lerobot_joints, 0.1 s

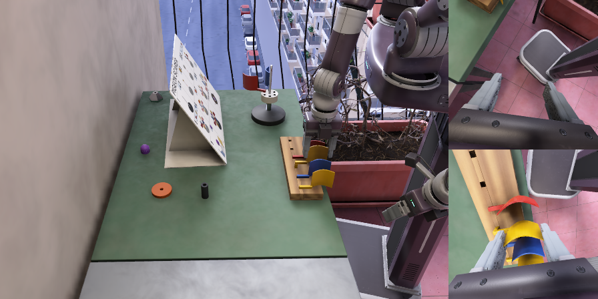R joints -64 51 29 77 0 22 -41, 244 190 83, 0 0 -100, -97 -26 0, 59. L joints 109 44 39 100 18 25 -3, 27 377 83, 28 -40 -87, -82 -57 0, 74. Torso joints 831. Base. Camera 261 1124 781, 21 -76 -61, -97 -26 -1
{"right_j1.pos": -63.9, "right_j2.pos": 51.4, "right_j3.pos": 29.4, "right_j4.pos": 77.5, "right_j5.pos": 0.4, "right_j6.pos": 21.7, "right_j7.pos": -41.3, "right_grip.pos": 63, "left_j1.pos": 109.2, "left_j2.pos": 44.3, "left_j3.pos": 39.1, "left_j4.pos": 100.4, "left_j5.pos": 18.5, "left_j6.pos": 25.3, "left_j7.pos": -3.0, "left_grip.pos": 78, "t1.pos": 831.5, "forward.pos": 0.0, "left.pos": 0.0, "turn_left.pos": 0.0}

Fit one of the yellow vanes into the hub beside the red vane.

{"right_j1.pos": -62.4, "right_j2.pos": 47.6, "right_j3.pos": 28.3, "right_j4.pos": 79.2, "right_j5.pos": 0.2, "right_j6.pos": 25.1, "right_j7.pos": -37.0, "right_grip.pos": 59, "left_j1.pos": 109.2, "left_j2.pos": 44.2, "left_j3.pos": 39.1, "left_j4.pos": 100.4, "left_j5.pos": 18.5, "left_j6.pos": 25.3, "left_j7.pos": -3.0, "left_grip.pos": 78, "t1.pos": 831.5, "forward.pos": 0.0, "left.pos": 0.0, "turn_left.pos": 0.0}
